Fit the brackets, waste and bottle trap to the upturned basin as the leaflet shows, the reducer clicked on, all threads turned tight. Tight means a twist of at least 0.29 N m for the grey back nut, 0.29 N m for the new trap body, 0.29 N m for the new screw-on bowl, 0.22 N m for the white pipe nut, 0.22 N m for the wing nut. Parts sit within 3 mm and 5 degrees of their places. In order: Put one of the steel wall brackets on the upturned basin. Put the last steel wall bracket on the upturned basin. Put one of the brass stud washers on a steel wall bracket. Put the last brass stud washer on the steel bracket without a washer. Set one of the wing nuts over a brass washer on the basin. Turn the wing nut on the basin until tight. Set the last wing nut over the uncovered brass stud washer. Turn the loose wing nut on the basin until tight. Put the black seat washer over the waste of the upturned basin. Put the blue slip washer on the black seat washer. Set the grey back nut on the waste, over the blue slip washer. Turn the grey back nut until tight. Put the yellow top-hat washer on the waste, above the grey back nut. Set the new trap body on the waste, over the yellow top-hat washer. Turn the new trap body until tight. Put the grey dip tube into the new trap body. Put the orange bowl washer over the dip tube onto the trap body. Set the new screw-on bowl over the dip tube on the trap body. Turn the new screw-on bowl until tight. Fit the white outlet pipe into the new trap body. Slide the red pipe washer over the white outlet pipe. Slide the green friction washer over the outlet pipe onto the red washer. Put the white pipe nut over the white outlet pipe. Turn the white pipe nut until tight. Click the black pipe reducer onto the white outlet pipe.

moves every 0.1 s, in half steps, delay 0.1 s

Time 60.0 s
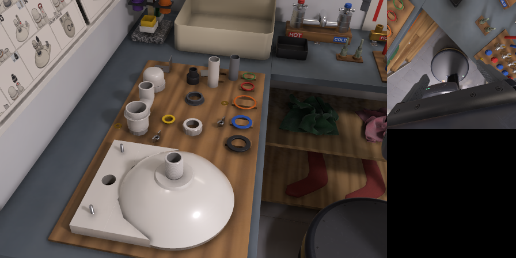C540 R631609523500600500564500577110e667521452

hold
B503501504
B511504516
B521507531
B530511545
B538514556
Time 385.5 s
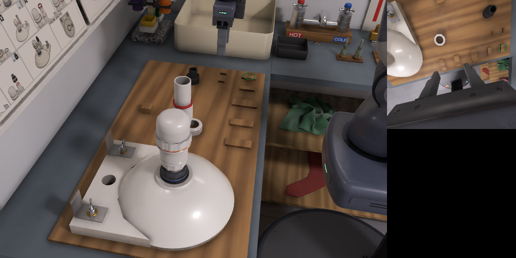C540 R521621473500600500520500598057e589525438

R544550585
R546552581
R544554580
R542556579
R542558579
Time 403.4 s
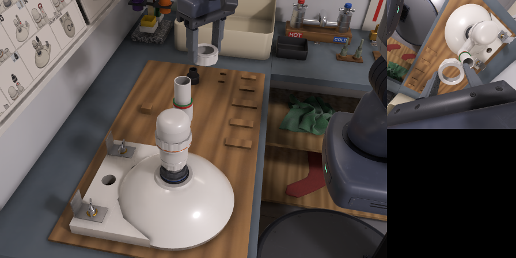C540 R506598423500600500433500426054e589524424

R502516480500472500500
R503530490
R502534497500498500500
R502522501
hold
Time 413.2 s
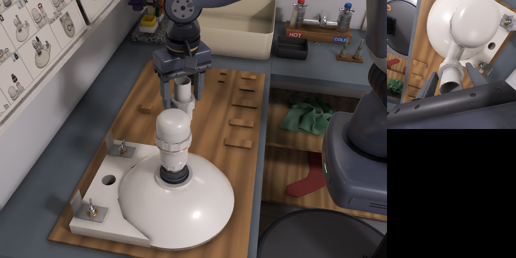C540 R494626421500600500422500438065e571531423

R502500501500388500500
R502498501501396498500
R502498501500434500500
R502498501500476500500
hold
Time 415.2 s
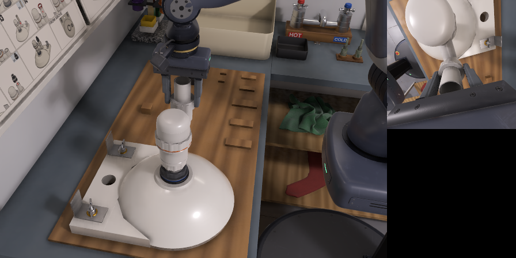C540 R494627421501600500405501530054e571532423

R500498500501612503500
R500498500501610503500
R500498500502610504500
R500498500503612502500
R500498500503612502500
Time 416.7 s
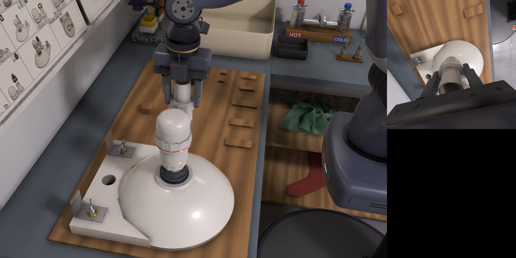C540 R494627421500600500595500470054e571531423

R502498501500612500500
R502498501500612500500
R502498501500602500500
R502498501500566500500
R502498501500524500500
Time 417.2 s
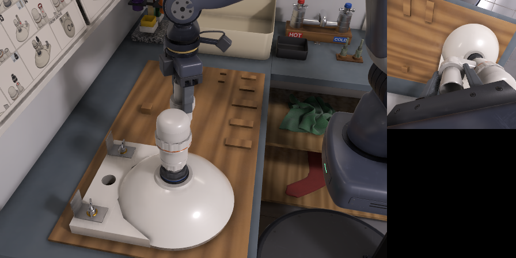C540 R494627421500600500526500403054e571532423

hold
hold
R502498501500500500511
hold
hold
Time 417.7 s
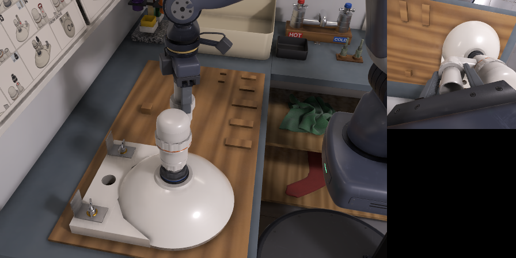C540 R494627421500600500524500403060e571532423

hold
R503498499500492500500
R503498499500452500500
R502500501500412500500
R502500501500392500500
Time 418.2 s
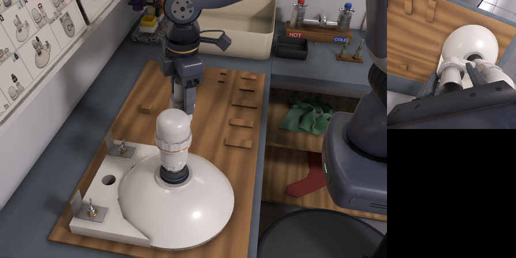C540 R494627421500600500547500412065e571532423

R502498501500390500500
R502498501500388500500
R502500501500390500500
R502500501500388500500
R502498501500388500500
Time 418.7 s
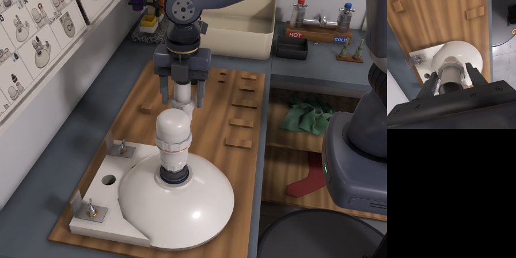C540 R494627421500600500600500496065e571531423

R502498501501390498500
R502498501501390498500
R502498501498390499500
R502498501498390499500
R502498501500388500500
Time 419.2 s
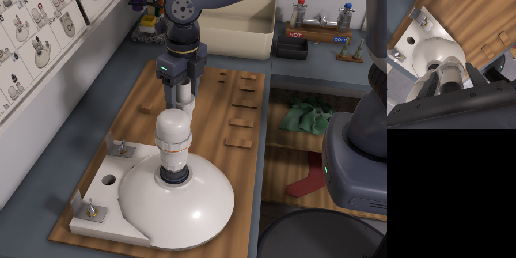C540 R494627421500600500554500584065e571532423

R502500501500388500500
R502500501500390500500
R502500501500388500500
R502498501500388500500
R502498501500390500500
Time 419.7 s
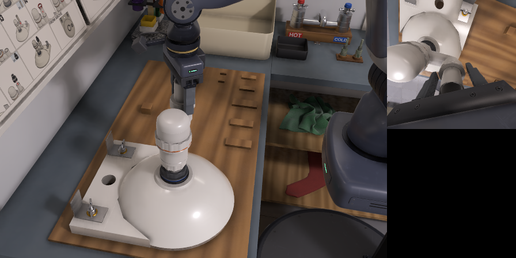C540 R494627421500600500445500584065e571532423

R502498501500390500500
R502498501502388501500
R502500501502388501500
R502500501501388498500
R502498501501388498500
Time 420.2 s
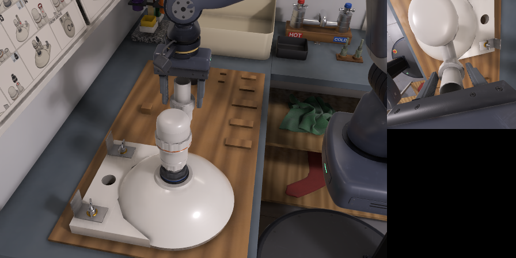C540 R494627421500600500400500505065e571531423

R502498501500390500500
R502498501500390500500
R502498501500388500500
R502500501500390500500
R502500501500398500500
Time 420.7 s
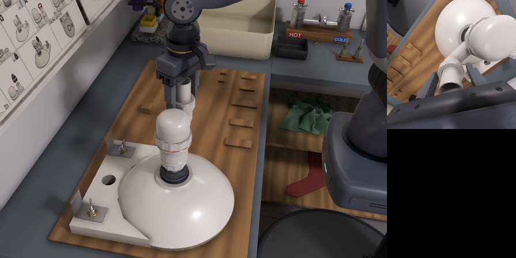C540 R494627421500600500455500411065e571532423

R502498501500436500500
R502498501500476500500
hold
R502500501500500500484
hold
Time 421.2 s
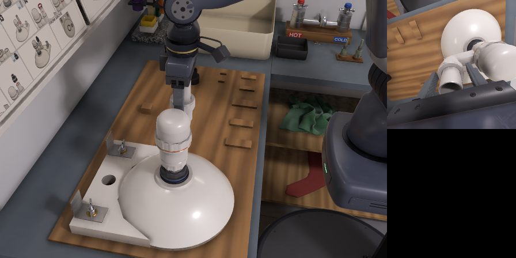C540 R494627421500600500482500402065e571532423

hold
hold
R502498501500508500500
R502498501499548502493
R502498501499590502504
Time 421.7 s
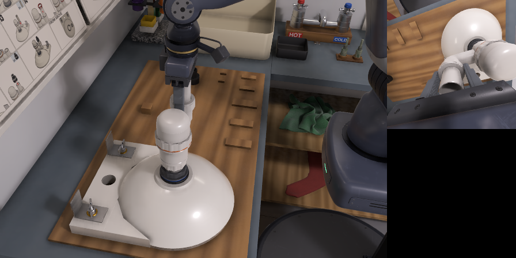C540 R494627421500600501468500405054e571532423

R503498499499608502500
R503498499499608502500
R503498499499610502500
R501498498499612502500
R501498498499612502500
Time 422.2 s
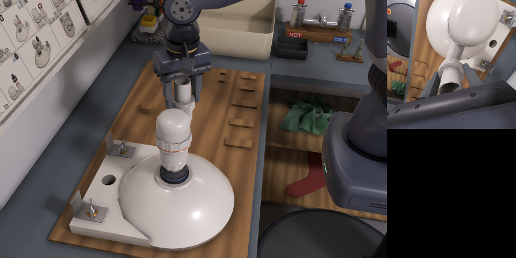C540 R494627421501600500402501479054e571532423

R500498500501612503500
R500498500501612503500
R500498500501612503500
R500498500501610503500
R500498500502612504500
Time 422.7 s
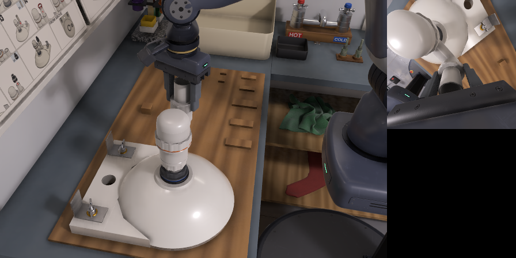C540 R494627421501600499432501574054e570532423

R500498500502612504500
R500498500502610504500
R500498500503610502500
R500498500503612502500
R500498500503612502500
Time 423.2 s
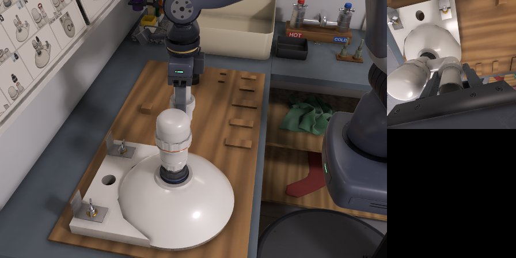C540 R494627421500600499530501595054e571532423

R500498500502612501500
R500498500502612501500
R502498501502612501500
R502498501500610500500
R502498501500610500500
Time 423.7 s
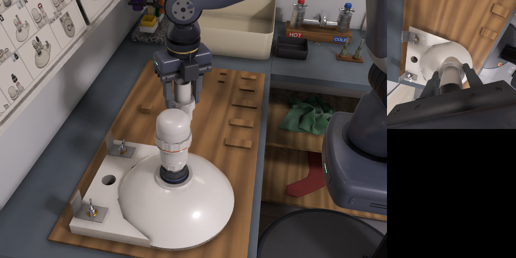C540 R494627421500600500595500531054e571532423

R502498501500610500500
R502498501500610500500
R502498501500612500500
R502498501500612500500
R502498501500612500500
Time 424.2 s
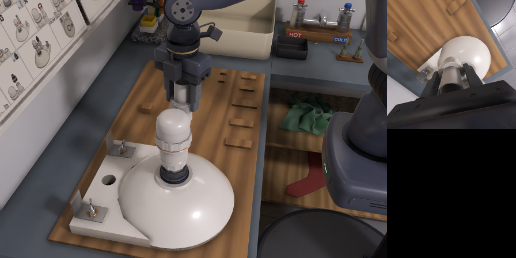C540 R494628421500600500567500426054e571532423

R502498501500602500500
R502498501500566500500
R502498501500526500500
hold
hold
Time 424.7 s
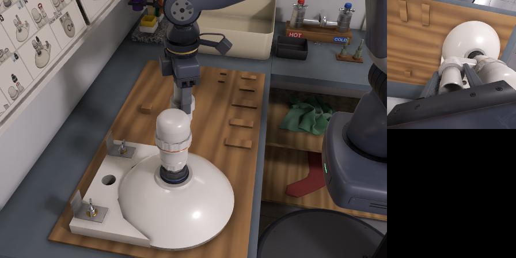C540 R494628421500600500524500403054e571532423

R502498501500500500511
hold
hold
hold
R503498499500492500500
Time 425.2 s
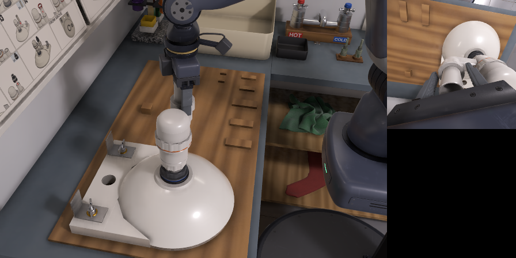C540 R494628421500600500524500403065e571532423

R503498499500454500500
R502500501500414500500
R502500501500396500500
R502498501500394500500
R502498501500392500500
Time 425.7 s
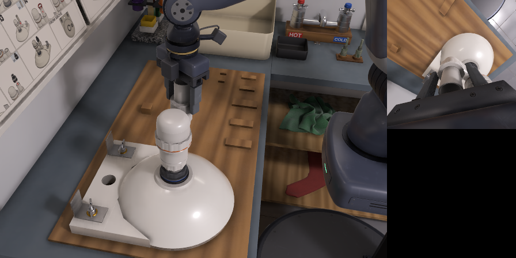C540 R494628421500600500577500436065e571532423

R502498501500392500500
R502500501500390500500
R502498501500392500500
R502498501500394500500
R502498501501392498500
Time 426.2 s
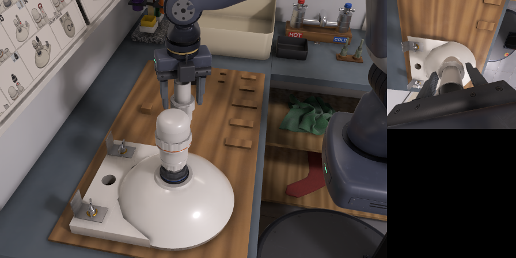C540 R494627421500600500595500532065e571532423

R502500501501394498500
R502500501498394499500
R502498501498392499500
R502498501500392500500
R502498501500394500500
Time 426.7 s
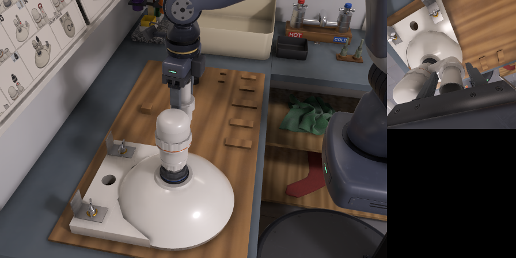C540 R494627421500600500514500599065e571532423

R502500501500392500500
R502500501500392500500
R502498501500392500500
R502498501500392500500
R502498501500392500500
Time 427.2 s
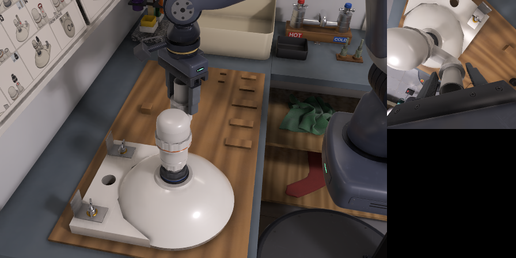C540 R494627421500600500423500564065e571532423

R502500501500394500500
R502498501500400500500
R502498501502438501500
R502498501502478501500
hold
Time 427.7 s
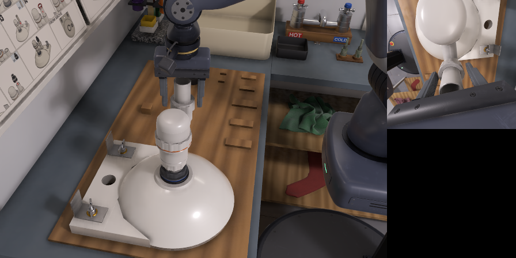C540 R494627421500600500400500501065e571532423

R502500501500500500484
hold
hold
hold
R501498503500506500500
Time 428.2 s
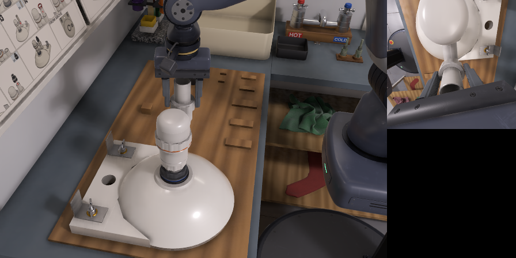C540 R494628421500600500400500501055e571532423

R501498503500538500500
R501498503500572500493
R502498501499588502504
R502498501499590502500
R502498501499590502500
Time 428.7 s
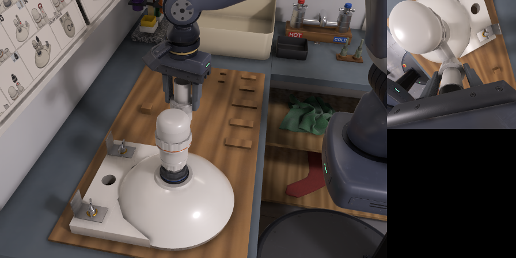C540 R494628421500600500419500558055e571532423

R503498502500590500500
R503498502500590500500
R503498502500588500500
R503498502502580501500
R504498500502568501500
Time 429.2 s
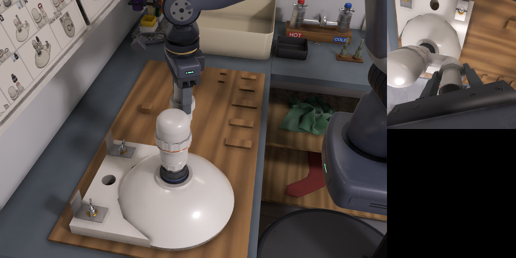C540 R494628421500600500486500599055e571532423

R503498499502548501500
R503498499500532500500
R503498499500518500500
hold
hold
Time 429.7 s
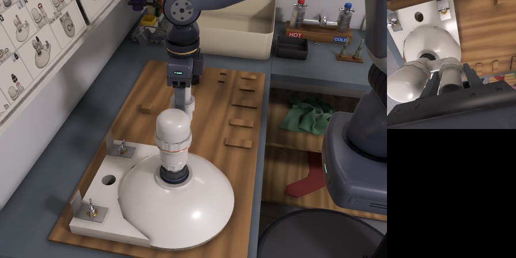C540 R494628421500600500512500599055e571532423

R503498499500512500500
R503498499500518500500
R503498499500514500500
hold
hold
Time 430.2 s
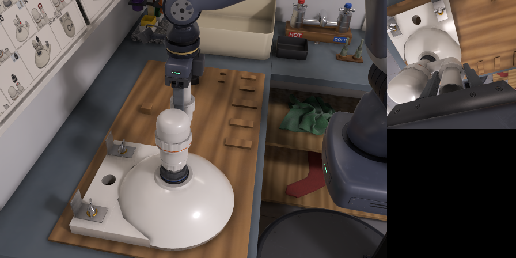C540 R494628421500600500520500598055e571532423

R503498499500514500500
R503498499499526502500
R502498501499520502500
R500498500
hold
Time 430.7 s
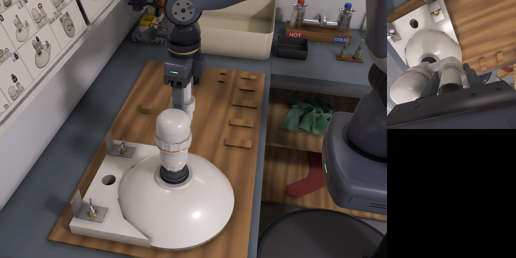C540 R495628421500600500530500596054e571532423

hold
R497498501500502500500
R497498501500496500500
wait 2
R499498502502490501500
R499498502502486501500
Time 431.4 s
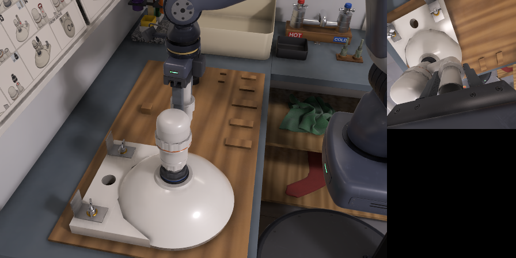C540 R495628421500600500527500596055e571532423

R500498500500488500500
hold
hold
R500498500500500500500
R500498500502504501500
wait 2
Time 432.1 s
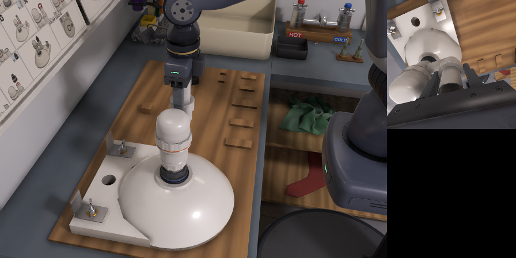C540 R494628421500600500524500597054e571532423

R505498498500510500500
R510498499500514500500
R510498499
R508498498500506500500
hold
hold
